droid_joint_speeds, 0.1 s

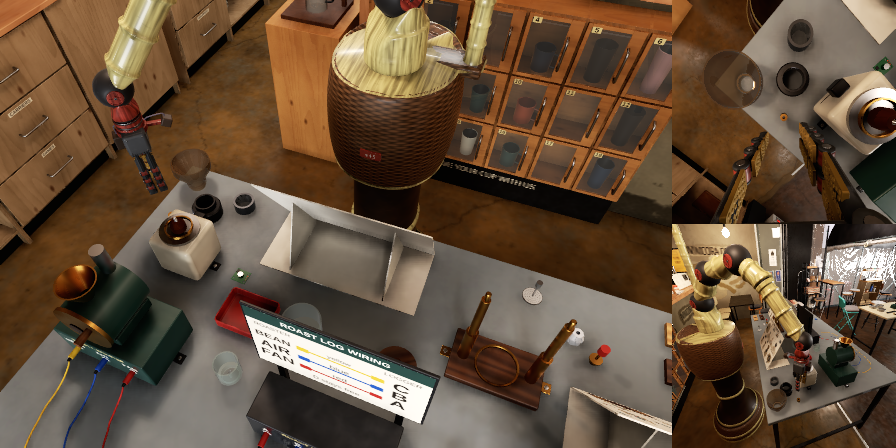R joints 46 44 23 74 0 39 -2, 496 -490 164, 0 0 -100, 70 71 0, 49. Torso joints 415. Camera 1122 297 1062, -57 -25 -78, -38 92 -2

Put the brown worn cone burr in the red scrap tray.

[-0.16, -0.31, -0.06, 0.14, 0.02, 0.24, -0.13, 0.63, 0.000]
